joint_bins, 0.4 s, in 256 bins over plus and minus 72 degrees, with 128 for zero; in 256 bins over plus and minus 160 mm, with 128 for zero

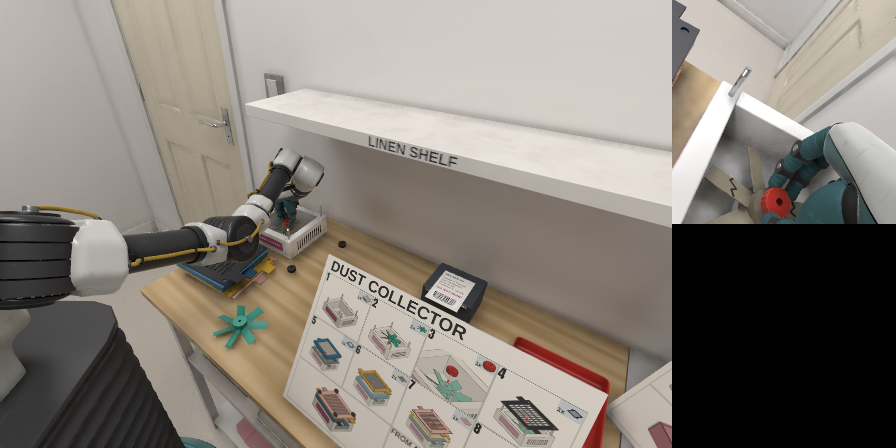R joints 58 24 50 46 -86 -58, 635 -376 62, 0 0 -100, 70 72 0, 17, tips 16 31 124, 24 64 125, 6 63 125, -10 41 57, -21 41 51. Torso joints 291. Base. Camera -265 -561 647, 83 3 -55, 3 -100 -1

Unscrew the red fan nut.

130 128 125 129 127 124 73 128 113 132 129 137 130 128 138 130 128 128 129 128 128 128 128 128 128 128
